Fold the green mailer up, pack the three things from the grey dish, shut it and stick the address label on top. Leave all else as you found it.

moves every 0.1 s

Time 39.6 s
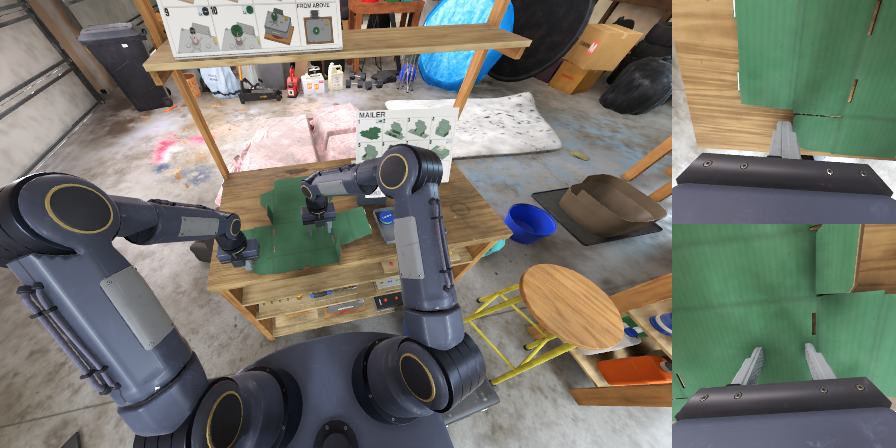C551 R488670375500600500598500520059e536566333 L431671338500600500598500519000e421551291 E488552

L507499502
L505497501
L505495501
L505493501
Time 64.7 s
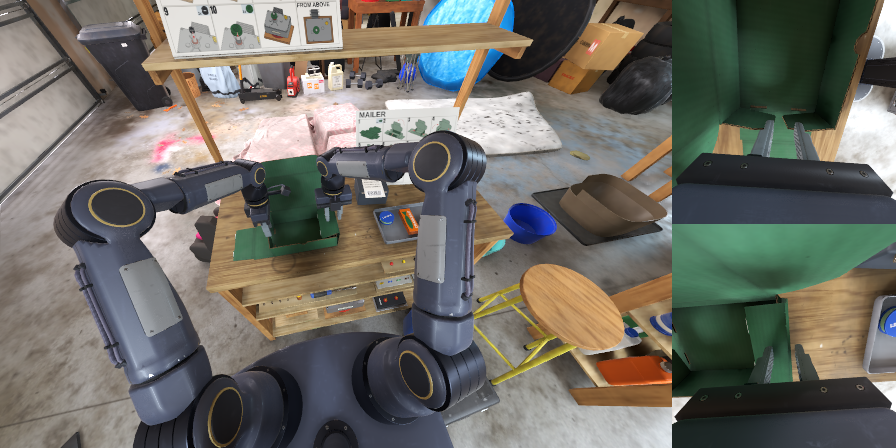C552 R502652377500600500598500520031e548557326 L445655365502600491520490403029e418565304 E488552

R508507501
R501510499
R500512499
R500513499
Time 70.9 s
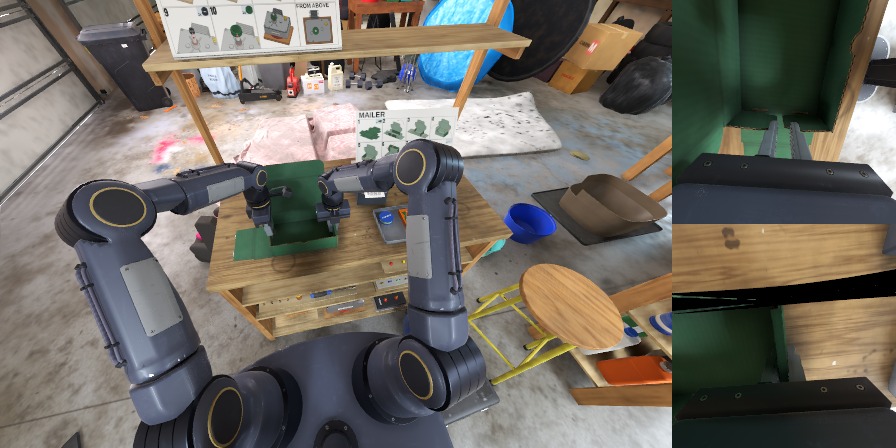C551 R500669378500600501598500519009e543563332 L446657366501600493520493402017e418565305 E488552

hold
L500508498496500499500
L500510497493500499500
R499514498
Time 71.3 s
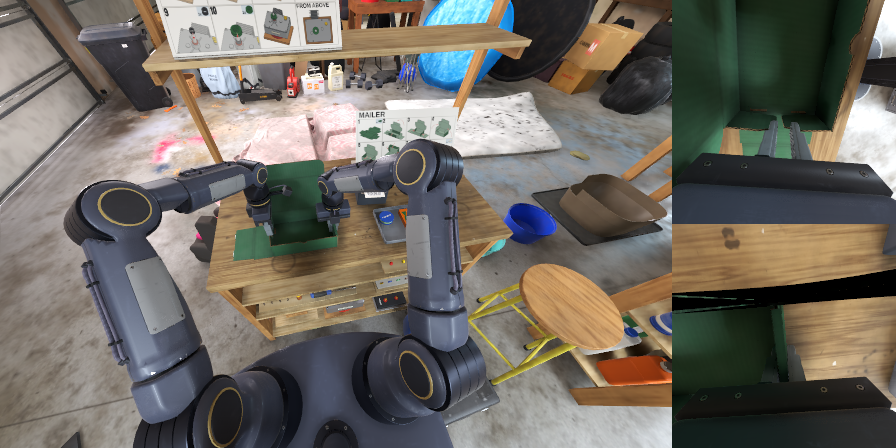C551 R500669378500600501598500519009e543563332 L446657366502599489520488403017e418566306 E488552

R499516498
L500510497498500499497
hold
R499514498
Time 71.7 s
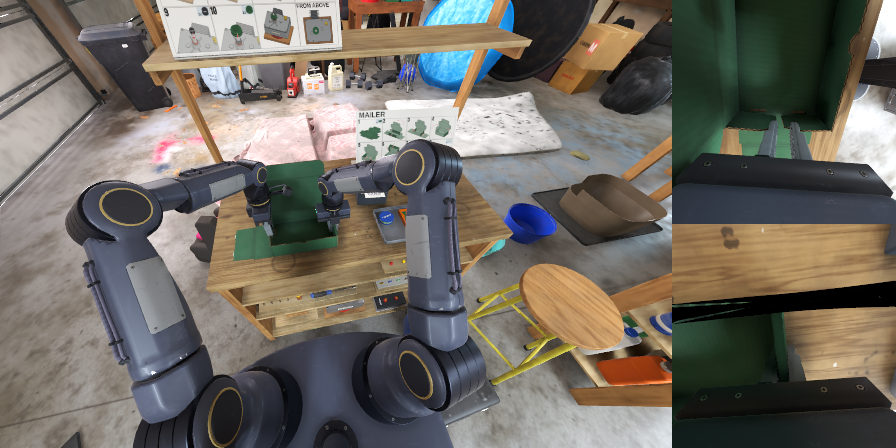C551 R500670378500600501598500519009e542564332 L446657366502599488520488403017e418567306 E488552

hold
hold
hold
hold
hold
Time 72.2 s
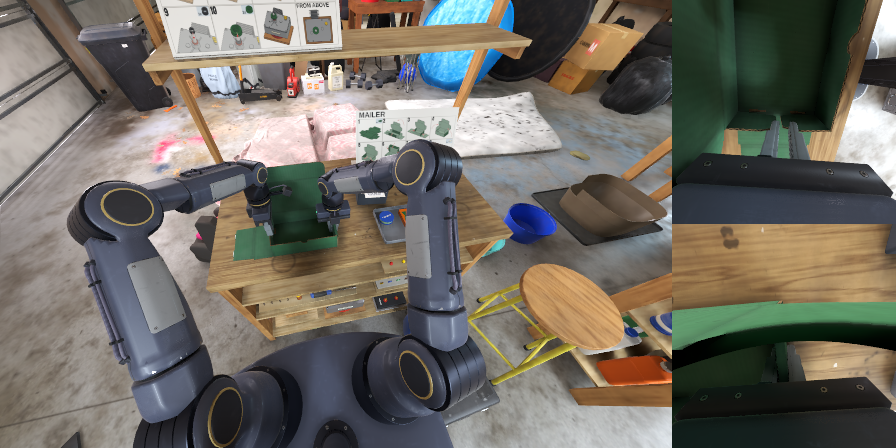C551 R500670378500600501598500519009e542564332 L446657366503599487520487403013e418567307 E488552

Re506510508 L500508498
Re514515511 L500508498499500500503
Re518519513
Re519520513
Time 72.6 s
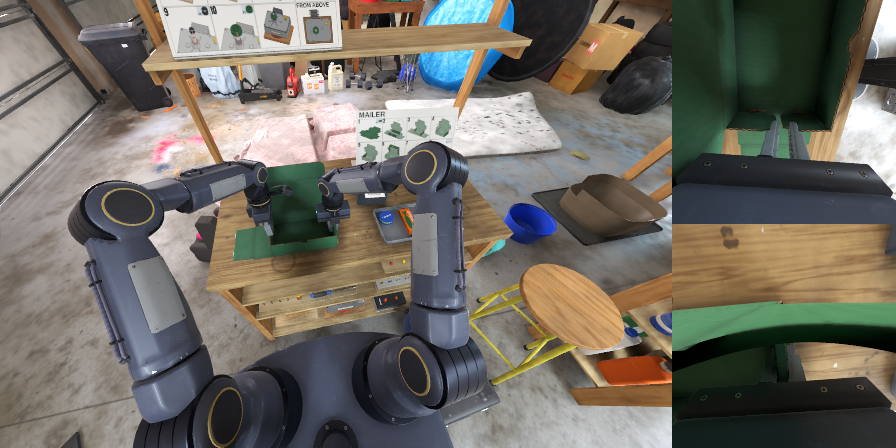C551 R500670378500600501598500519009e548567334 L446657365503599487520487403013e418567307 E488552

Re520522513
Re520524513
Re519526513
Re519527512
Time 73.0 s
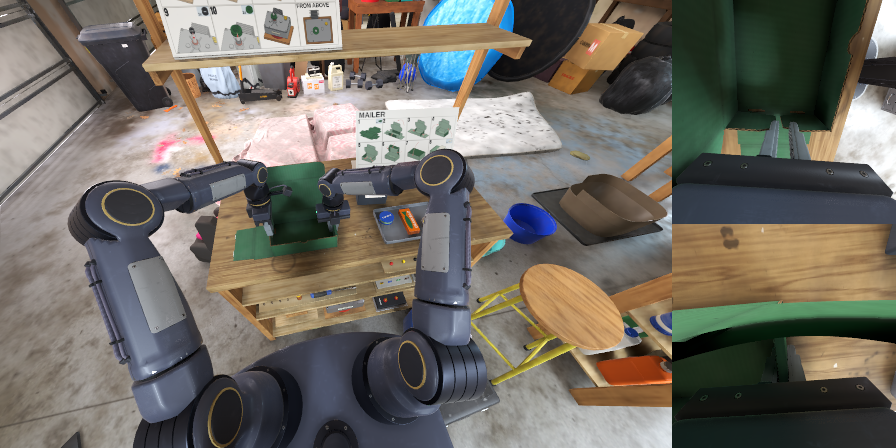C551 R500670378500600501598500519009e556574338 L446657365503599487520487403014e418567307 E488552

Re513523510
hold
hold
hold
R500505498499500501510
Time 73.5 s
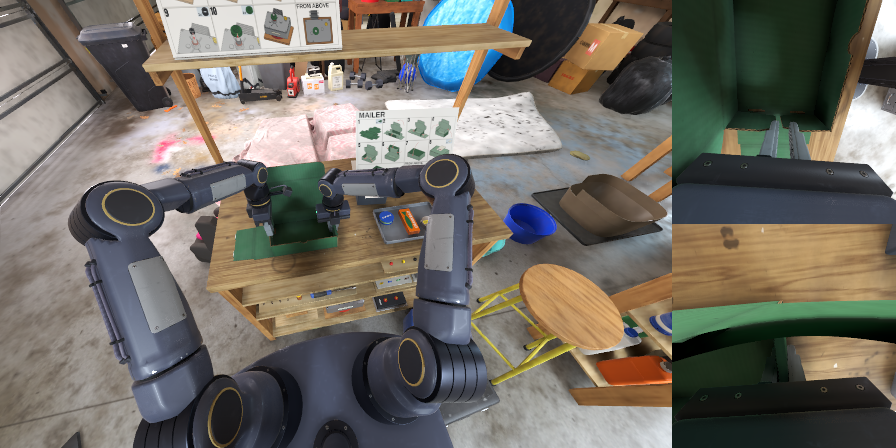C551 R500670378500600501598500519009e560578340 L446657365502599487520487403014e418567307 E488552

R500499498499500501505
R500497498
R499497499500500501500
R499496502506500503500
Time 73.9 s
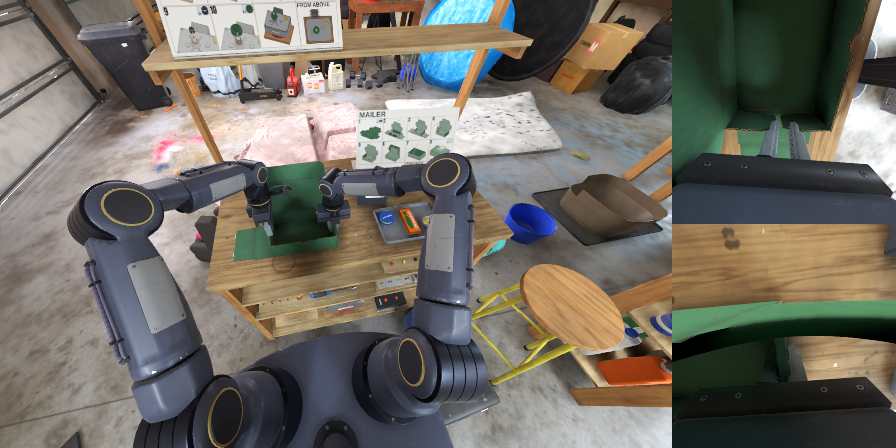C552 R500669377500600501598500519014e560577339 L446657365503599486520486403014e418567306 E488552

R500496506512500503500
R500496508516500503500
R499496508517500503500
R499495508517500504500e502487491
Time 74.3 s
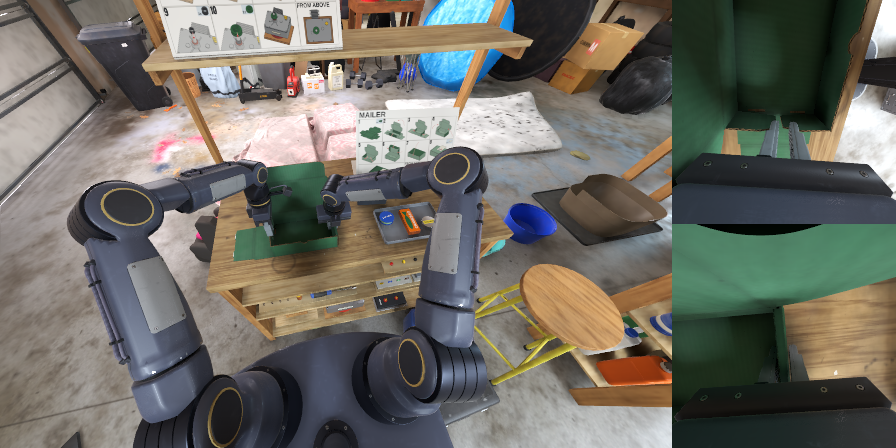C552 R499668380495597523598500519014e561570335 L446657365503599487520486403014e418567306 E488552

R499495508516500503500
R499496508517500503500
R499496508517501503500
R499495508517501503500
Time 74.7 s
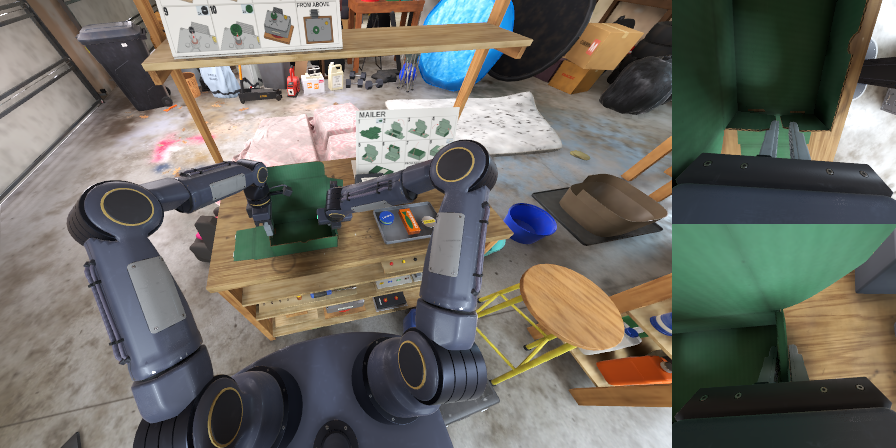C552 R499666384491589545598501519014e559565331 L446657365503599487520486403014e418567306 E488552

R499496508516500503500
R499497505510500502500
R500498502504500501500
hold
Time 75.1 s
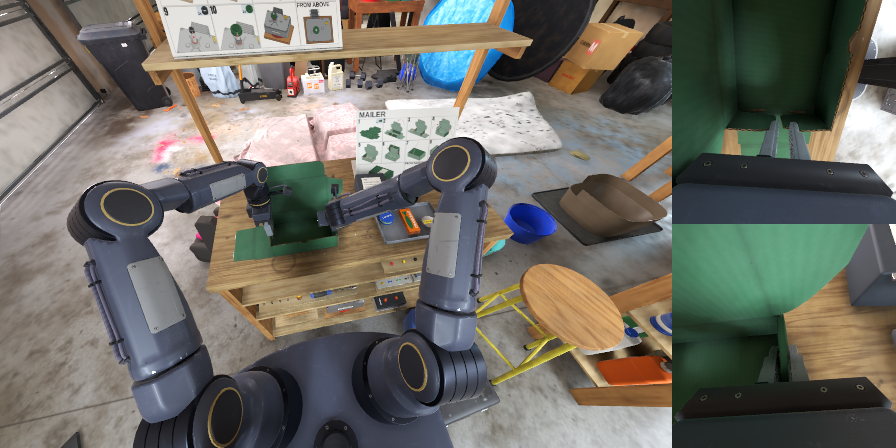C552 R498665386488581558598501519014e558563330 L446657365503599487520486403014e418567306 E488552

R501500500500500500497
hold
hold
R501499499500500499497
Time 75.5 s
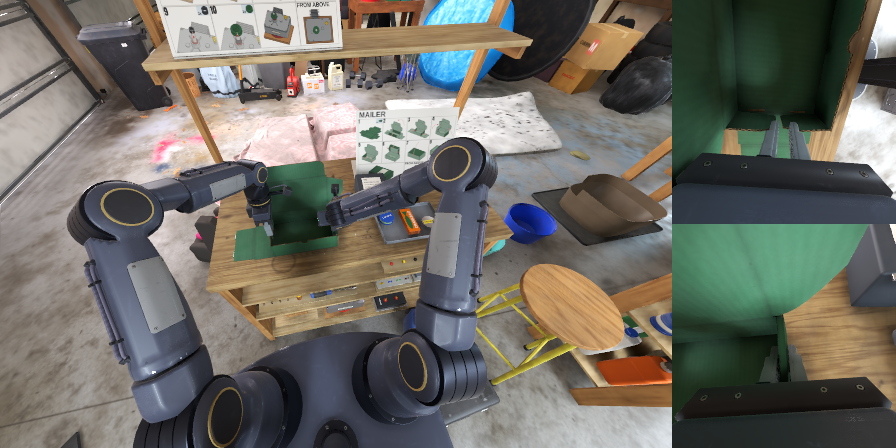C552 R498665386488581557598502519012e558563330 L446657365503599487520486403014e418567306 E488552

hold
hold
R500500499
R500500499500500500497
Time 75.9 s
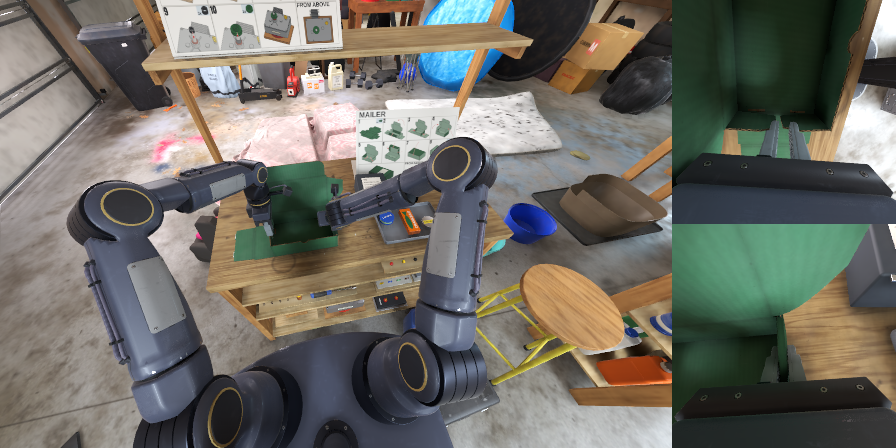C552 R498665386488581557598501519009e558563330 L446657365503599487520486403014e418567306 E488552

hold
hold
hold
hold
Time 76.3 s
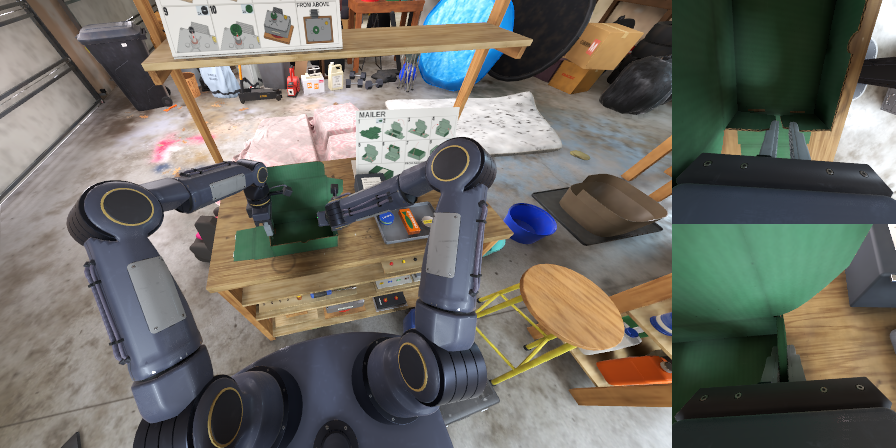C552 R498665386489581558598500519009e557563330 L446657365503599487520486403014e418567306 E488552

hold
R500500499
hold
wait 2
R500503499
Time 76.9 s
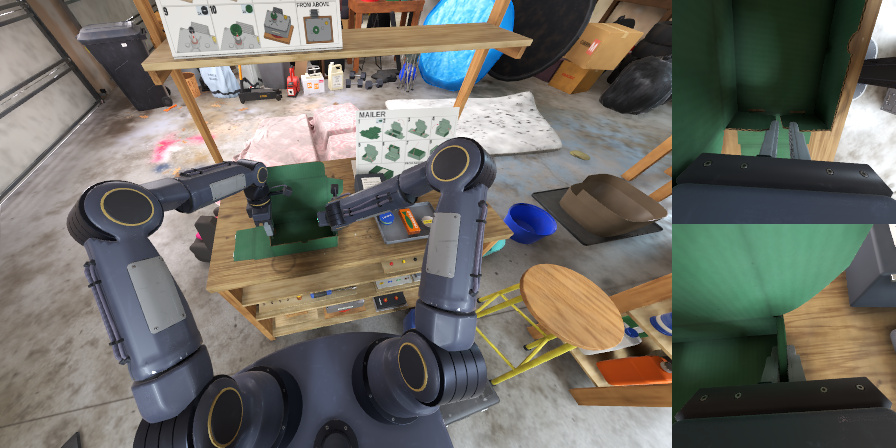C552 R498665386489581558598500519008e557563330 L446657365503599487520486403014e418567306 E488552

R499506499
R499510499
R499513499500500501500
R500517499
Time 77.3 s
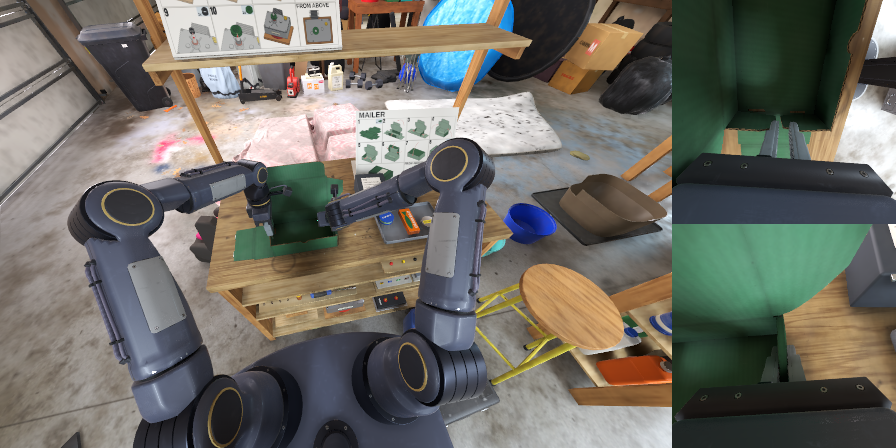C551 R498665387488580558598500519009e557564332 L446657365502599487520487403014e418567307 E488552

R500520499
R500519498
hold
hold
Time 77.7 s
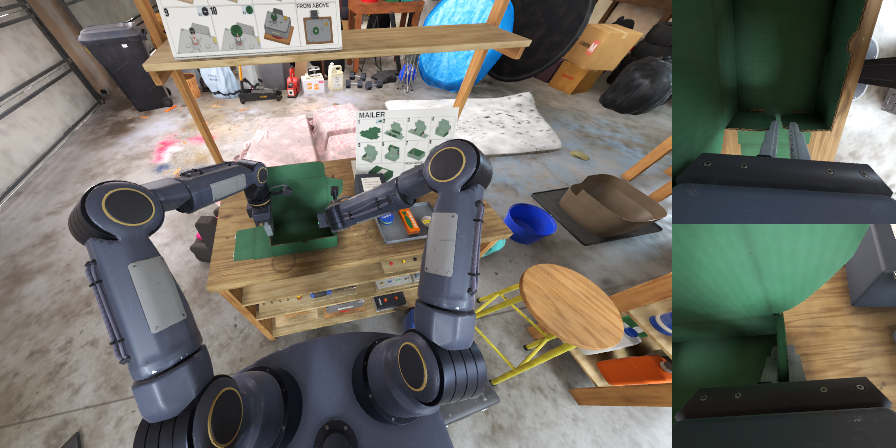C551 R498667387488580559598500519009e557565332 L446657366503599487520487403014e418567307 E488552

hold
R500514498498501501506
R500512498
hold
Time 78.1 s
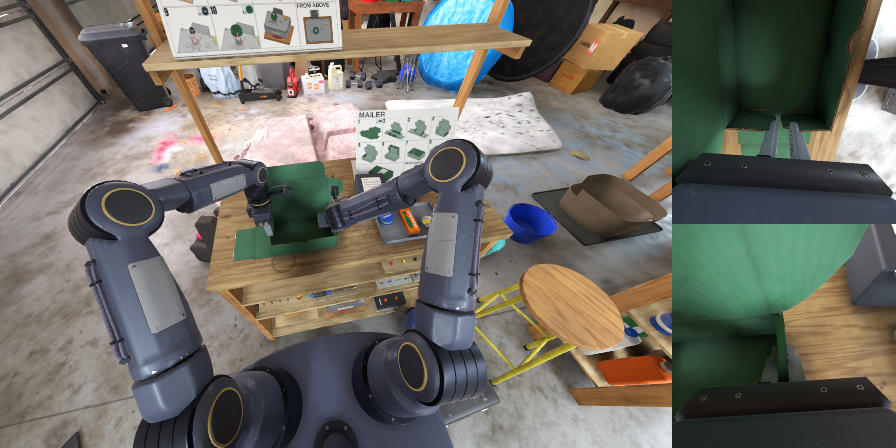C551 R498667387488580559598500519009e557565332 L446657365503599487520487403014e418567307 E488552

hold
R499510498
R500504499
R500501500501500500500
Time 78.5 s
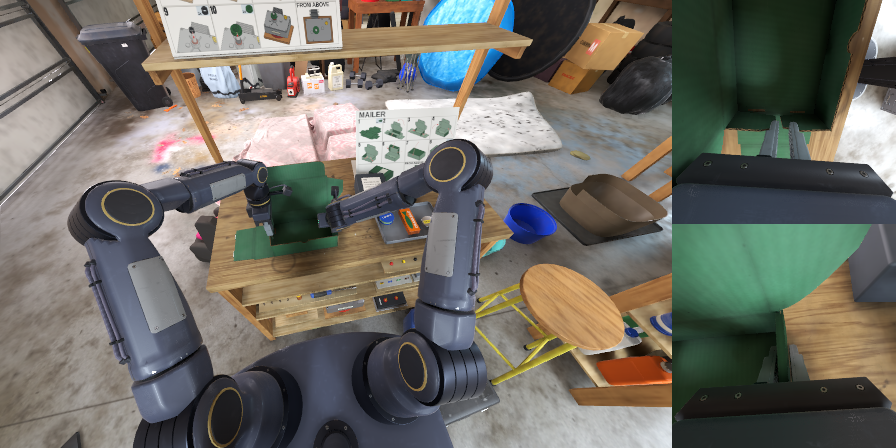C552 R498667386488582557598501519015e557565332 L446657365503599487520486403014e418567306 E488552

R500500500
R500498500
R500498500
hold
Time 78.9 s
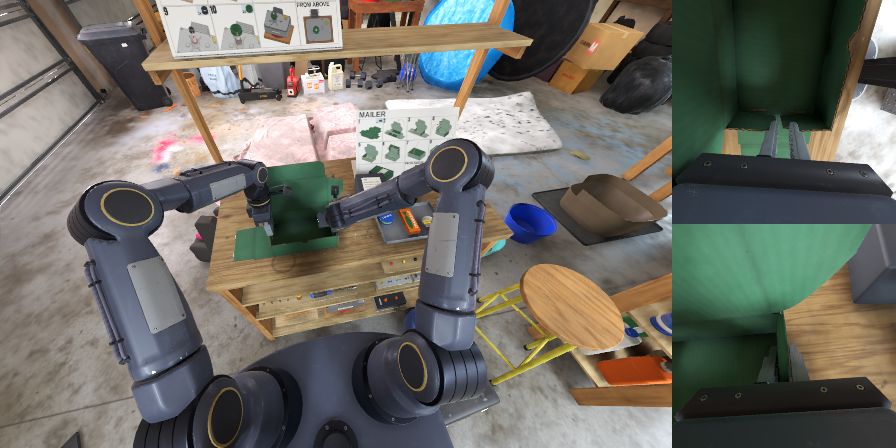C552 R498667386488581557598501519015e557564331 L446657365503599487520486403014e418567306 E488552

R500499500
hold
hold
hold
hold
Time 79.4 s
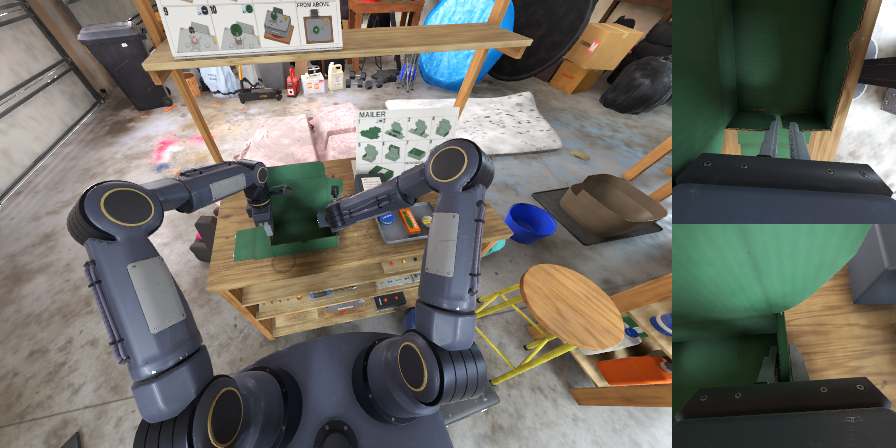C552 R498667386488581558598501519015e557564331 L446657365503599487520486403014e418567306 E488552

R501501500
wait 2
R501503500
R501505500
R500507500
R501508500
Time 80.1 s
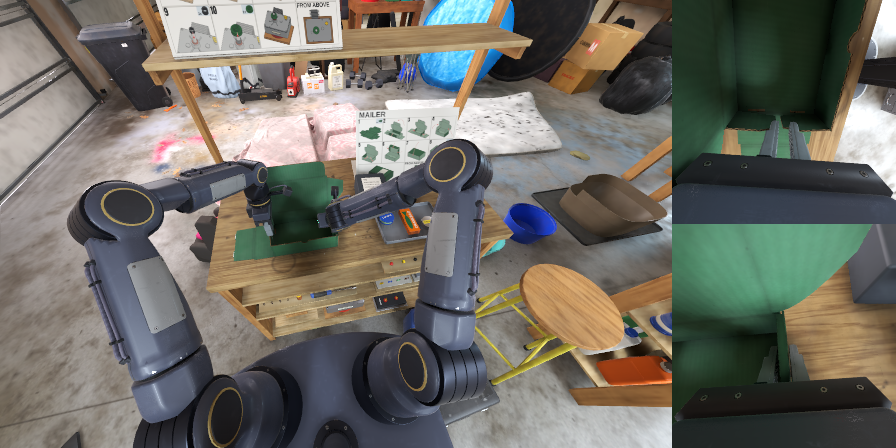C552 R498667386488581558598501519015e557565332 L446657365503599487520487403014e418567306 E488552

R501507500501500499500
R502506500
R502506501502500498500
R503506501502500497500
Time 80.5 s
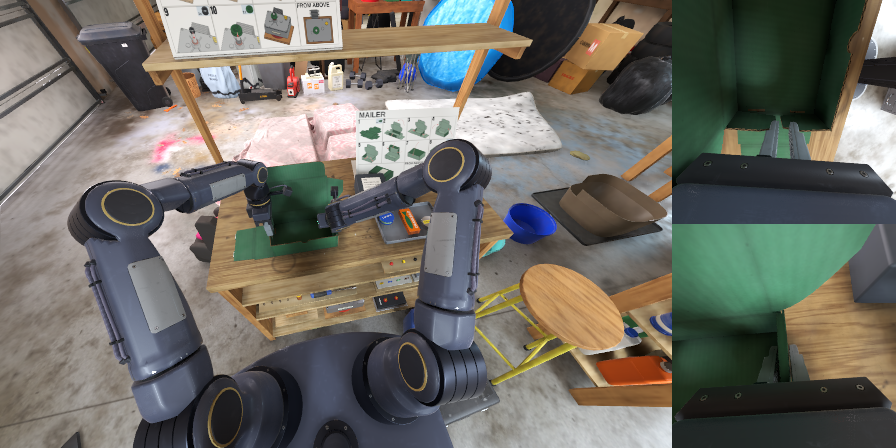C551 R498668386489581557598500519015e557565332 L446657365503599487520487403014e418567306 E488552

hold
R504506501502501498500
R504506501502501497500
R505506501502501497500
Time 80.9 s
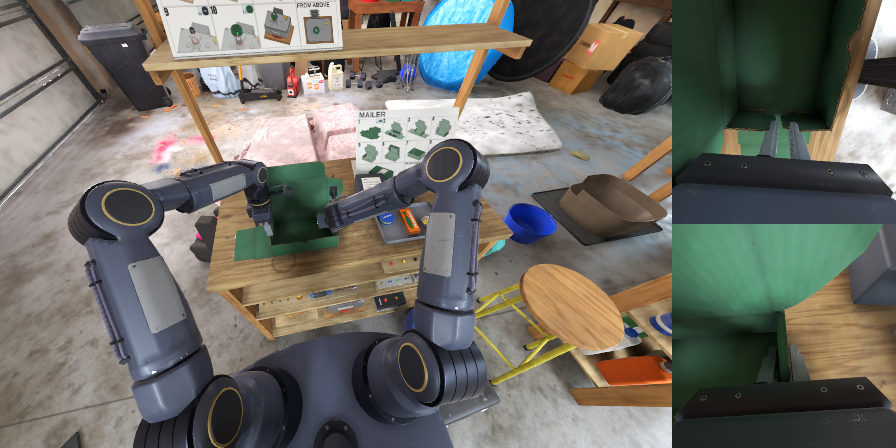C551 R498668386491581557598497520016e556565332 L446657365503599487520486403014e418567306 E488552

R505506501502501497500
R505506501502501496500
R506506501503501496500
hold
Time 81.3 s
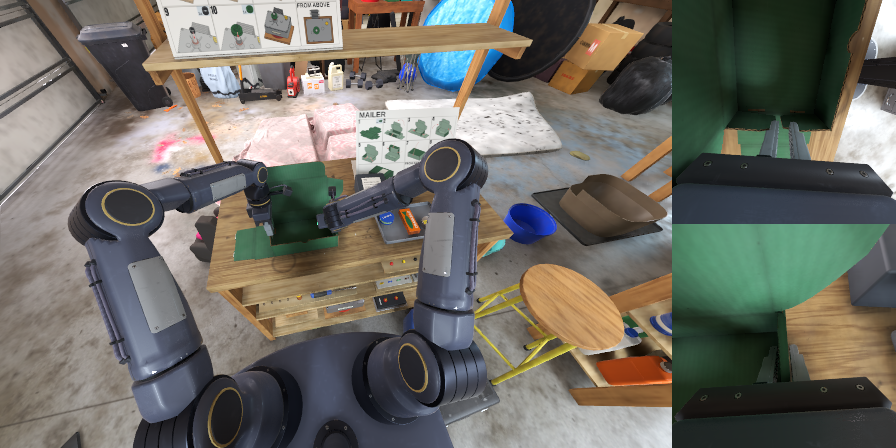C551 R499668386492581558598495520016e555565332 L446657365503599487520486403014e419567306 E488552

R506506501502502496500
hold
R506506501502501496500
hold
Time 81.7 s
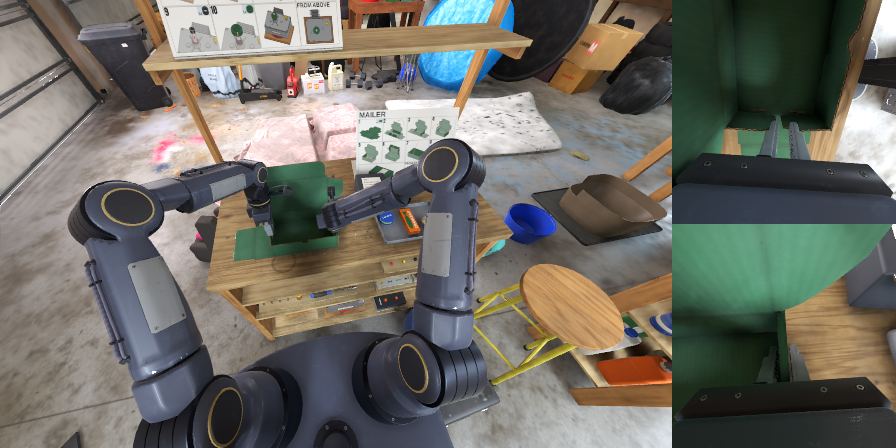C551 R499667386495581558598492520016e554565332 L446657365503599487520487403014e419567306 E488552

R506506502503501497500
R506505501503501497500
hold
R506505501502501498500
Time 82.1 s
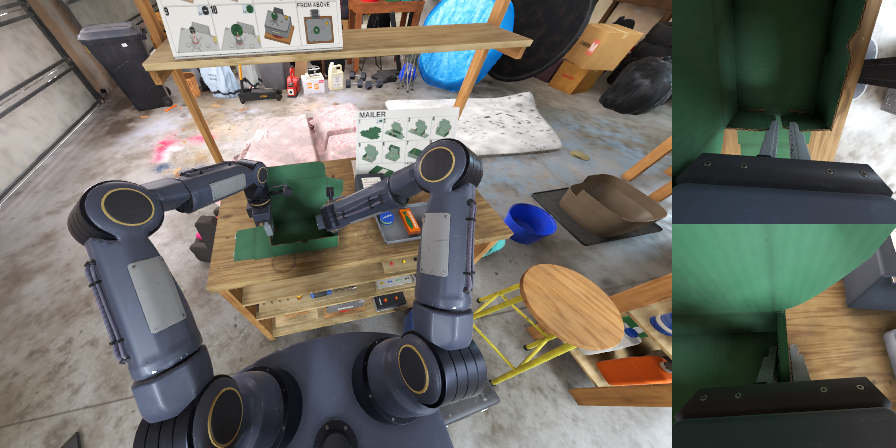C551 R500668386497581559597489520016e553565332 L446657365503599487520486403014e419567306 E488552

hold
hold
R505507501502501499500
R504510501502501500500
R504512501
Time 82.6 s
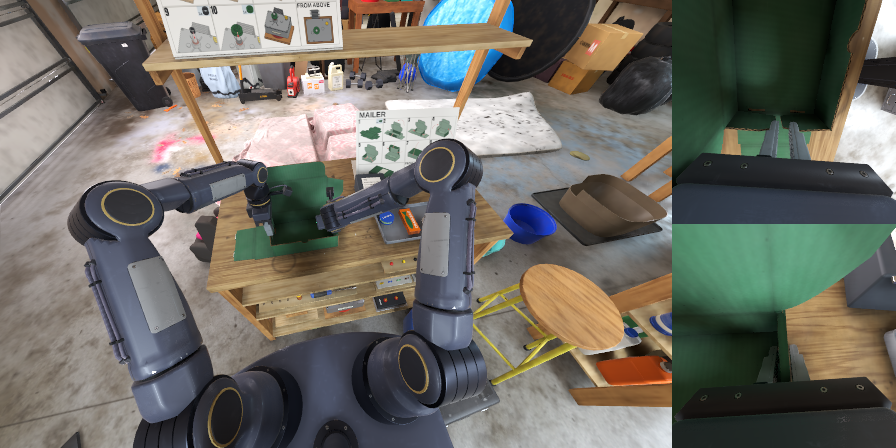C551 R499668387496581559597490520015e553565333 L446657365503599487520487403014e419567307 E488552

R504514501501501500500
hold
R504513501502501499500
hold
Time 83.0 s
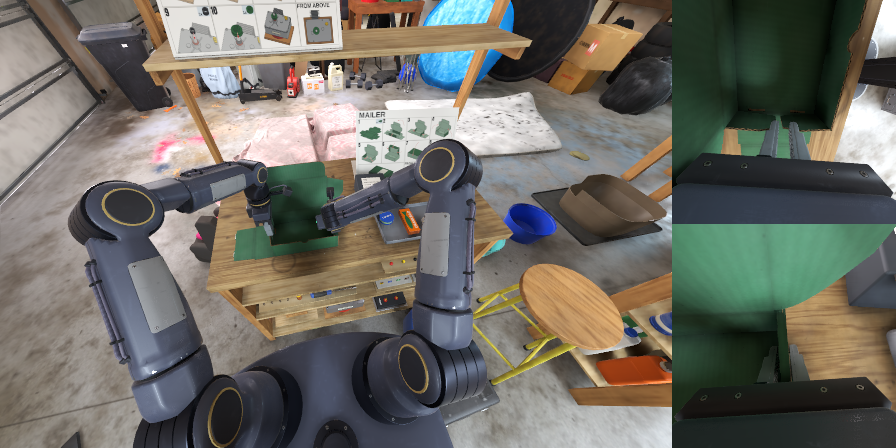C551 R499668387496582558598491520015e553565333 L446657365503599487520487403014e418567307 E488552

hold
R502504501502502503509
R500495500500503506515 L500506498501500500486
R500484497495502503500 L498492496508500501500
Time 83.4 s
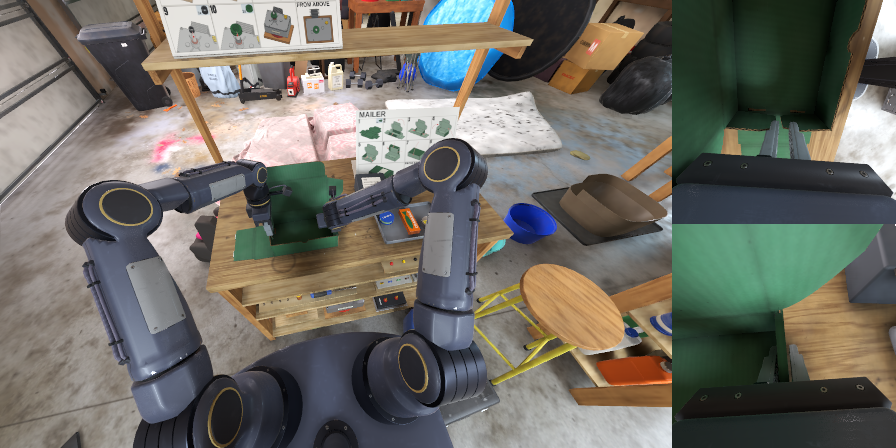C552 R499667385494583555598496518018e555564331 L446657365502599489520488403012e418567305 E488552

R500474494488501500500 L495479495513499503500
R500470491484500499500e515492493 L491477494510493502500
R501471490482499500500e517500498 L488486496505486501500
R501474491481499499500 L484496497501481500500
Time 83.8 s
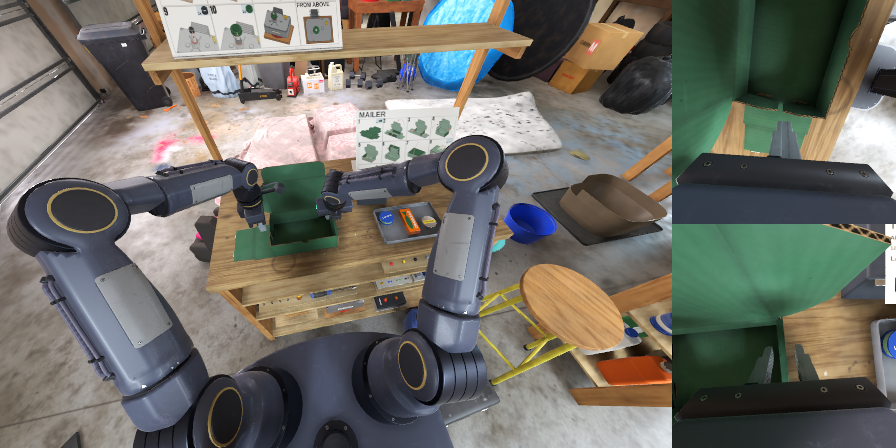C552 R500655382495594533598499518030e561561328 L441650363500600501534501406000e416558296 E488552

R497477490481500499520 L483499497500481500500
R483481485481500498500 L482499496500481500500
R470490481481499498500 L482499495500481500500
R469508483485499498500 L481499496500481500500
